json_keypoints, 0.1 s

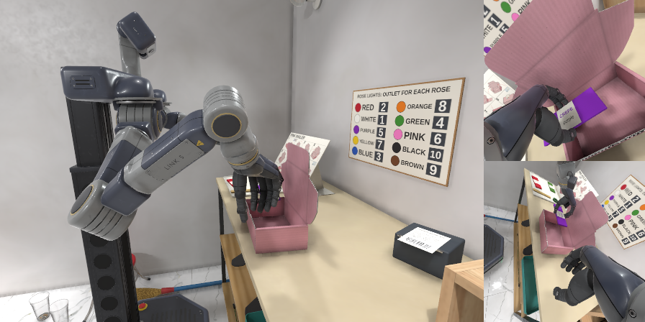R 334 -471 201, 0 0 -100, 64 77 0, 42, tips 15 18 124, 21 75 126, 4 75 126, -12 76 121, -27 77 109. L 471 -157 133, 0 1 -100, -100 9 0, 50, tips 15 -14 124, 24 -79 125, 7 -79 126, -10 -43 56, -22 -42 51. Base. Camera 220 -948 414, 20 96 -21, 98 -21 -2
{"right": {"points": [333.8, -471.4, 321.2, 314.0, -495.0, 201.2, 353.6, -447.8, 201.1], "thumb": [15.0, 18.4, 124.5], "index": [21.0, 75.2, 125.6], "middle": [4.3, 74.8, 125.6], "ring": [-12.1, 75.7, 121.3], "little": [-27.2, 77.3, 109.4]}, "left": {"points": [471.0, -157.8, 252.6, 436.2, -153.3, 132.7, 505.7, -159.7, 132.6], "thumb": [15.0, -14.3, 124.4], "index": [23.8, -79.1, 125.3], "middle": [6.6, -79.1, 125.5], "ring": [-10.4, -42.8, 55.7], "little": [-21.9, -41.8, 50.9]}, "base": [0.0, 0.0, 0.000]}

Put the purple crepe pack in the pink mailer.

{"right": {"points": [333.9, -471.1, 321.0, 314.2, -494.6, 201.0, 353.7, -447.6, 201.0], "thumb": [14.9, 18.8, 124.7], "index": [21.2, 75.9, 125.7], "ring": [-12.1, 75.6, 121.3], "little": [-27.2, 77.4, 109.4]}, "left": {"points": [470.9, -202.8, 230.8, 444.0, -199.7, 110.7, 498.6, -204.8, 110.9], "thumb": [16.3, -29.2, 122.5], "index": [23.4, -70.8, 124.5], "middle": [6.3, -71.4, 124.1], "ring": [-10.7, -43.2, 55.5], "little": [-21.5, -41.7, 50.8]}}
